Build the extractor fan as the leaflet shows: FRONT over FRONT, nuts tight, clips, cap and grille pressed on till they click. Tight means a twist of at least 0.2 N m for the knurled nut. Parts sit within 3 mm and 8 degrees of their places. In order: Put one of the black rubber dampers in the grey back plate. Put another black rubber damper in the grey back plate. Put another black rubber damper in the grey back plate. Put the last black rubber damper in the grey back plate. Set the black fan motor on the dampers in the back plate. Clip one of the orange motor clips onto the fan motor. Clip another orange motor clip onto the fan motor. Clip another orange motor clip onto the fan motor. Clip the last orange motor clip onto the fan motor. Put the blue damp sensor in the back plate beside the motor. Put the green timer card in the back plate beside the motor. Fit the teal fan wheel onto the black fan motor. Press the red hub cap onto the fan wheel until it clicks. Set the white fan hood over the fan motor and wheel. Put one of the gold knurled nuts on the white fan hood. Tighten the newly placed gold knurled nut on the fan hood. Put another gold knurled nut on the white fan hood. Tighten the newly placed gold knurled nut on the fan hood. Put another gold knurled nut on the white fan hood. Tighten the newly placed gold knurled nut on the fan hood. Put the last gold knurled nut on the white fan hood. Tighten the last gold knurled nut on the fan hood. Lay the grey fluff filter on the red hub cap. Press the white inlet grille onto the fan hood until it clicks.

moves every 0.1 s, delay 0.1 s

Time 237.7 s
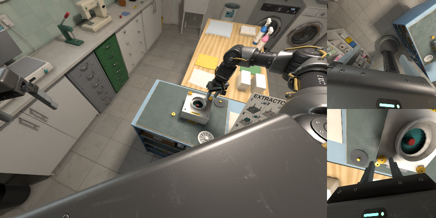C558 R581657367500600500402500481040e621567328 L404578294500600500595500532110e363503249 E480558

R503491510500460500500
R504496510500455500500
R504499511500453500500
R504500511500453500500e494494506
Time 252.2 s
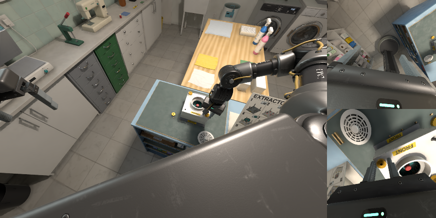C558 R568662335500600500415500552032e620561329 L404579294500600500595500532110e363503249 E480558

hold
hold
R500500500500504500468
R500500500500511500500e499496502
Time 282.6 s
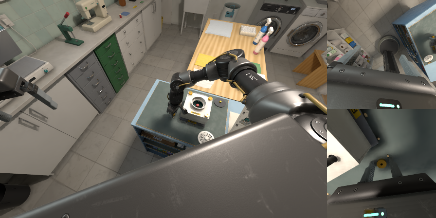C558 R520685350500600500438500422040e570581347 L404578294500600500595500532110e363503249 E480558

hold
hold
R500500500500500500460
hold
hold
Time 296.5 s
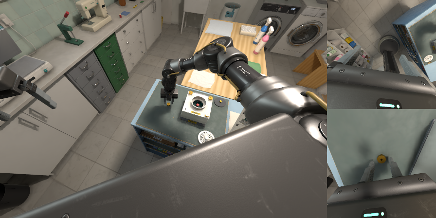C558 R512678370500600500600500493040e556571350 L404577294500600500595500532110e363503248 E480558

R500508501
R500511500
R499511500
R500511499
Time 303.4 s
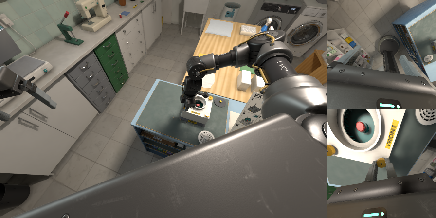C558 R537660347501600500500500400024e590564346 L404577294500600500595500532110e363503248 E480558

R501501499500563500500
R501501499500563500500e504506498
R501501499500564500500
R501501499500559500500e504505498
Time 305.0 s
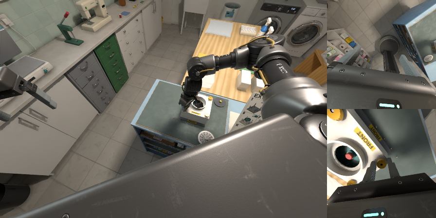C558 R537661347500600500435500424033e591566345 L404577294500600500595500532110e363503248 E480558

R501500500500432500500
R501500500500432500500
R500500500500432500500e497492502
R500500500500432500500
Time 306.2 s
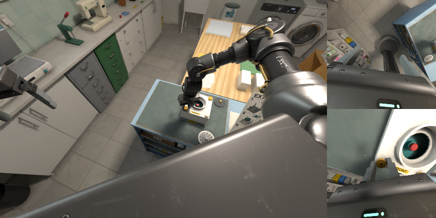C558 R537661347500600500594499534033e587558347 L404577294500600500595500532110e363503248 E480558

R500500500500433500500e497491502
R499499500500433500500
R501500500499433500500
R500499500500432500500
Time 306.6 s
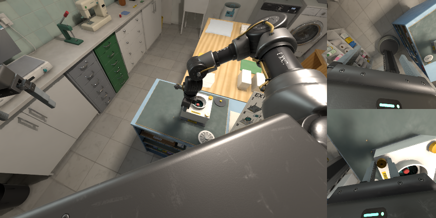C558 R537660347500600500534500594033e586554348 L404576294500600500595500532110e363502248 E480558

R501500500500432500500
R500500500500433500500
R500500500500433500500
R500500500500432500500e506509498 Le499500500
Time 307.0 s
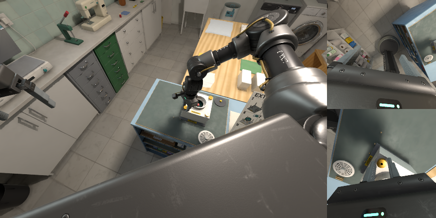C558 R537660347500600500450500586033e585552348 L404576294500600500595500532110e363502248 E480558

R500500500500436500500
R501500500500456500500
hold
hold
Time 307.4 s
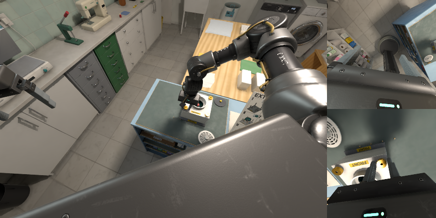C558 R537660347500600500406500533033e586554348 L404576294500600500595500532110e363502248 E480558

hold
R499500499500504500468
R499500500500511500500
R500500500500531500500
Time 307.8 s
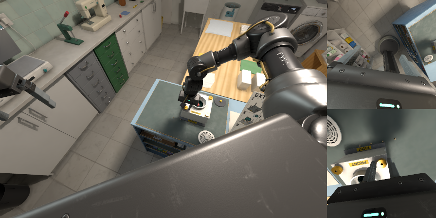C558 R537660347500600500406500535027e586554348 L404577294500600500595500532110e363502248 E480558

R501500500500551500500
R501500500500564500500e502505499
R501500500500567500500
R501500500500567500500
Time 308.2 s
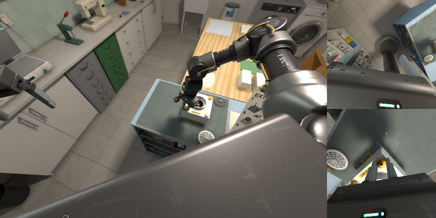C558 R537660347500600500446500584025e587556348 L404577294500600500595500532110e363502248 E480558

R501500500500567500500
R501500499500568500500
R501500499500568500500
R501500499500568500500e505506498
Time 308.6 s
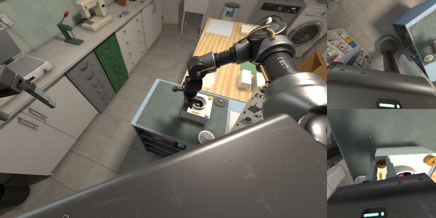C558 R537660347500600500530500595025e589559347 L404577294500600500595500532110e363502248 E480558

R501500499500568500500
R501500499500568500500
R501500499500568500500e504507498
R501500499500568500500
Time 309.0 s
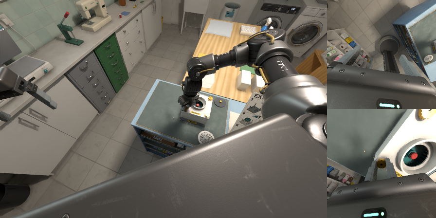C558 R537661347500600500593500538025e590563346 L404578294500600500595500532110e363503248 E480558

R501500499500567500500
R500500499500567500500e503504499
R500500499500567500500
R500500499500567500500
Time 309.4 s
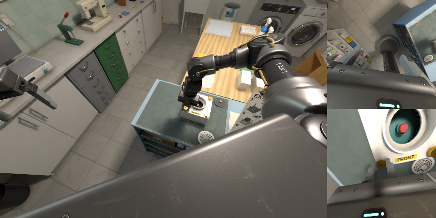C558 R537661347500600500588500453025e591565345 L404578294500600500595500532110e363503248 E480558

R500500499500567500500
R500500499500568500500
R500500499500567500500e502503499
R500500499500568500500e499496501
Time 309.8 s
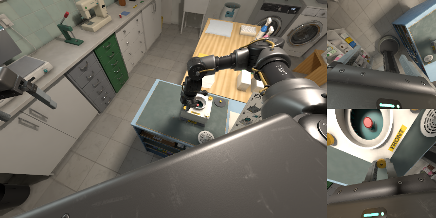C558 R537661347500600500520500402025e592568345 L404578294500600500595500532110e363503248 E480558

R500500499500568500500e499496501
R500500499500567500500
R500500500500567500500e502503499
R500500500500567500500
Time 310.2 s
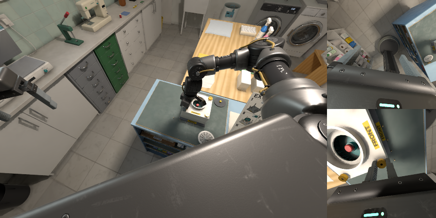C558 R537661347500600500438500422025e592568345 L404578294500600500595500532110e363503248 E480558

R500500500500564500500
R500500500500544500500
hold
hold
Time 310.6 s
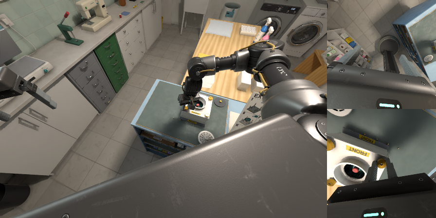C558 R537661347500600500402500480025e593569344 L404577294500600500595500532110e363503248 E480558

hold
R500500500500496500515
R500500500500489500507
R500500500500470500500
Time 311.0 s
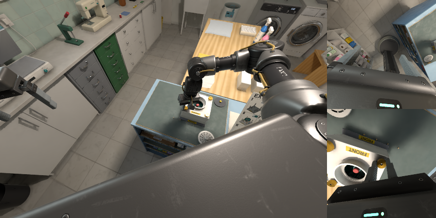C558 R537661347500600500402500479029e593570344 L404577294500600500595500532110e363503248 E480558

R500500500500450500500e498494502
R500500500500437500500
R500500500501433500500
R500500499500432500500e498493502
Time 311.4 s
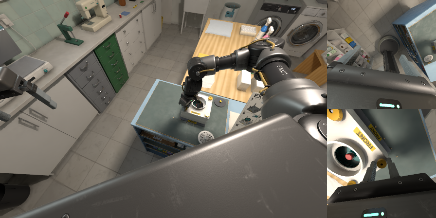C558 R537661347500600500434500425032e592568345 L404577294500600500595500532110e363503248 E480558

R500500499500432500500
R500499500500433500500
R500500500500433500500e498493502
R501500500500432500500
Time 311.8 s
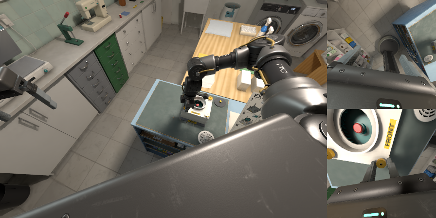C558 R537661347500600500516500401032e591566345 L404578294500600500595500532110e363503248 E480558

R500500500500432500500
R500499500500433500500e498492502
R500500500500433500500
R500500500500433500500e496489503
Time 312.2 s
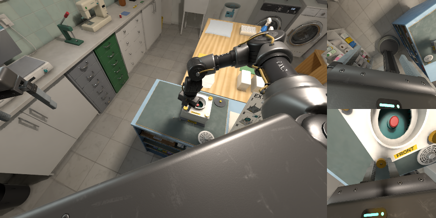C558 R537661347500600500586500449032e590563346 L404578294500600500595500532110e363503248 E480558

R500500500500432500500
R500499500500433500500
R500499500500433501500
R500500500500432501500e498492501
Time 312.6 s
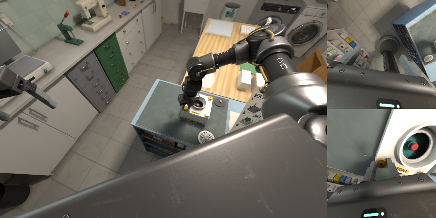C558 R537661347500600500594500533032e588560347 L404577294500600500595500532110e363503248 E480558

R500500500500432500500
R500500500500432500500
R500500500500433500500
R500500500500433500500e497490502
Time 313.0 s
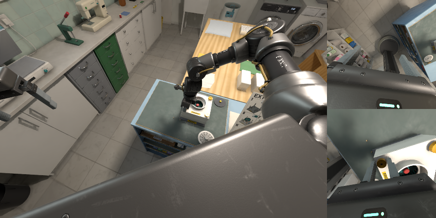C558 R537661347500600500535500594032e587558348 L404578294500600500595500532110e363503248 E480558

R500499500500433500500
R500500499500433500500e501499500
R500500499500433500500
R500500500500433500500
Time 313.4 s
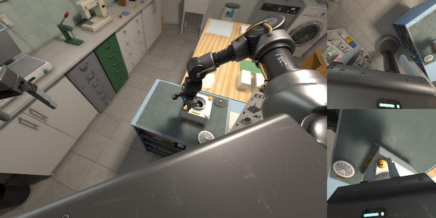C558 R537662347500600500450500587032e586555348 L404578294500600500595500532110e363503248 E480558

R501500500500437500500
R500500500500457500500
R500500500500480500500
hold
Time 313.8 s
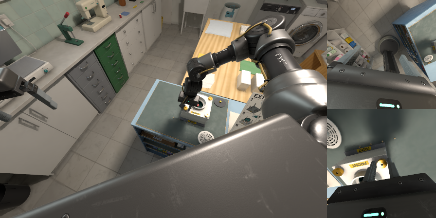C558 R537662347500600500406500535032e585555348 L404578294500600500595500532110e363503249 E480558

hold
hold
R500500500500504500468
R500500500500512500500
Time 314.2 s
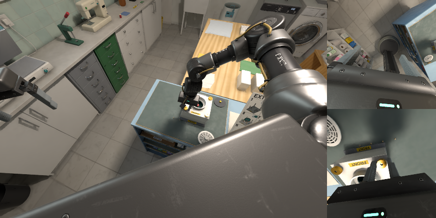C558 R537662347500600500406500533032e585555348 L404578294500600500595500532110e363503249 E480558

R500500500500531500500
R500499500500551500500
R501500499500564500500e504505499
R501499499500567500500
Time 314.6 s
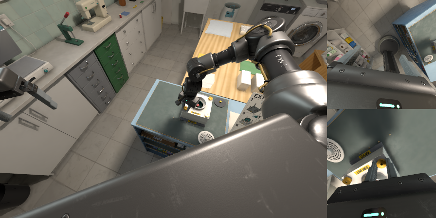C558 R537662347500600500430500571025e586556348 L404578294500600500595500532110e363503248 E480558

R501499499500567500500
R501500499500568500500
R501500499500567500500
R501500499500568500500e505507498
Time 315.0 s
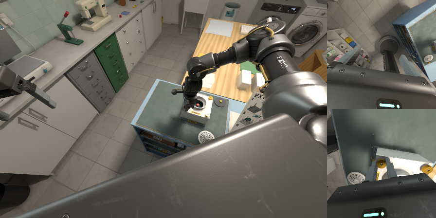C558 R537661347500600500510500600025e588558347 L404577294500600500595500532110e363502248 E480558

R501499499500567500500
R501499499500568500500
R501499499500568500500e504507498
R501499499500567500500
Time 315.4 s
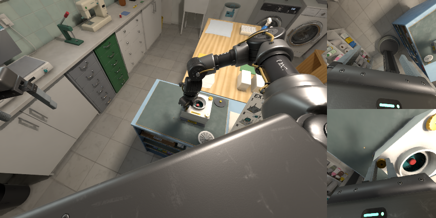C558 R537662347500600500583500556025e590562346 L404578293500600500595500532110e363503248 E480558

R501500499500567500500
R500500499500568500500e502504499
R500500499500567500500
R500500499500567500500
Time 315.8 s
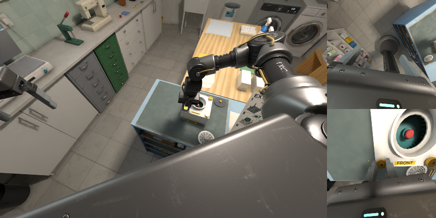C558 R537662347500600500596500472025e590564346 L404577294500600500595500532110e363503248 E480558

R500500499500567500500
R500499499500568500500
R500499499500568500500e503506498
R500500499500568500500
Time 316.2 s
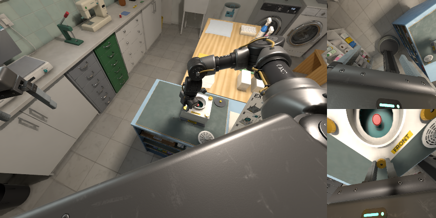C558 R537661347500600500540500408025e592567345 L404577294500600500595500532110e363503248 E480558

R500500499500567500500e502503499
R500500499500568500500e499497501
R500500499500568500500
R500499499500567500500e501499500
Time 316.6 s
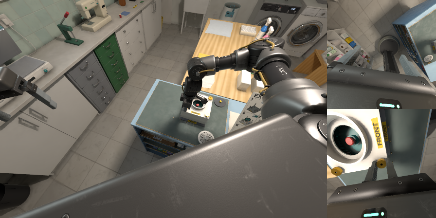C558 R537662347500600500455500411025e592568345 L404578294500600500595500532110e363503248 E480558

R500499499500568500500
R500499499500563500500
R500499500500543500500
R500499500500521500500
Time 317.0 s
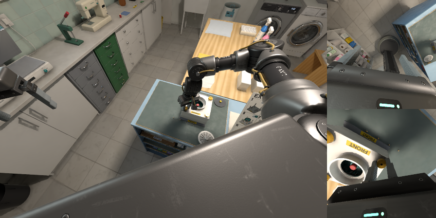C558 R537662347500600500404500473025e592569344 L404578293500600500595500532110e363503248 E480558

hold
hold
hold
R500499500500496500515
R500499500500488500507
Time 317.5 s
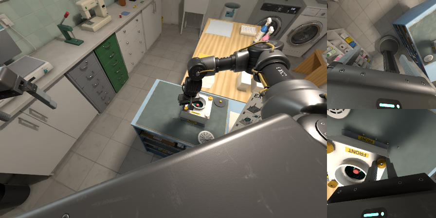C558 R537662347500600500401500483025e592570344 L404578294500600500595500532110e363503248 E480558

R500499500500469500500e498494502
R501500499500449500500
R500500499500436500500
R500500500500433500500e497493502
